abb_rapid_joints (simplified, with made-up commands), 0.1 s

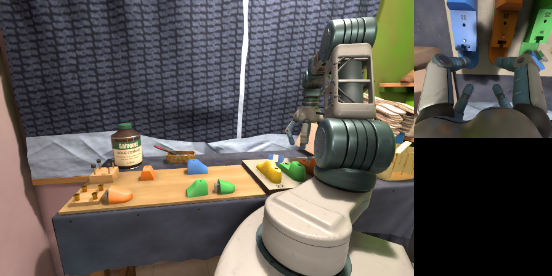R joints 111 -37 21 92 0 68 -73, 109 -541 100, -1 1 -100, 100 -3 -1, 74, tips 0 -47 157, 46 0 158, 0 46 157, -46 0 157. Torso joints 446. Base. Camera 55 339 324, 51 -82 -25, -85 -53 1
MoveAbsJ [111.1,-36.9,20.8,92.1,0.2,67.9,-72.7], v10, fine, tool0;
g_MoveTo 73.9;
Set_thumb [0.0,-46.8,157.4];
Set_index [46.3,0.0,157.6];
Set_middle [0.0,46.1,157.1];
Set_ring [-45.9,0.0,157.2];
Set_torso [446.1];
Set_base [0.0,0.0,0.0];

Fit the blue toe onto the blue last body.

MoveAbsJ [110.4,-37.4,21.3,91.7,-1.2,69.9,-76.7], v80, fine, tool0;
g_MoveTo 83.1;
Set_thumb [0.0,-51.0,157.4];
Set_index [51.0,0.0,157.6];
Set_middle [0.0,51.3,157.1];
Set_ring [-50.6,0.0,157.2];
Set_base [0.2,0.0,0.0];
